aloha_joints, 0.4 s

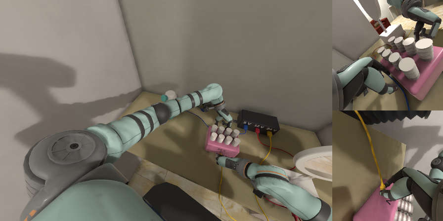R joints 44 47 -65 118 55 -42 -38, 409 -23 841, 65 22 -73, -38 92 -6, 1, tips 14 30 105, 15 48 106, 6 38 53. L joints 65 19 -39 52 113 -93 -26, 549 25 867, -17 -1 -98, -5 100 0, 18, tips 12 -18 105, 13 -60 106, 6 -36 62. Torso joints 259. Base. Head 35 42. Camera 119 47 1385, 53 43 -73, 57 -82 -6
[1.132, 0.334, -0.687, 0.909, 1.965, -1.630, -0.461, 0.22, 0.012, -0.018, 0.105, 0.013, -0.060, 0.106, 0.006, -0.036, 0.062, 0.774, 0.820, -1.132, 2.058, 0.958, -0.732, -0.665, 0.01, 0.014, 0.030, 0.105, 0.015, 0.048, 0.106, 0.006, 0.038, 0.053, 0.259, 0.000, 0.000, 0.000, 0.612, 0.732]

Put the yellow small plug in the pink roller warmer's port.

[1.122, 0.339, -0.690, 0.935, 1.961, -1.626, -0.448, 0.22, 0.012, -0.018, 0.105, 0.013, -0.060, 0.106, 0.006, -0.037, 0.062, 0.760, 0.788, -1.107, 2.046, 0.919, -0.774, -0.601, 0.00, 0.016, 0.054, 0.094, 0.019, 0.022, 0.092, 0.006, 0.038, 0.053, 0.259, 0.000, 0.000, 0.000, 0.611, 0.733]
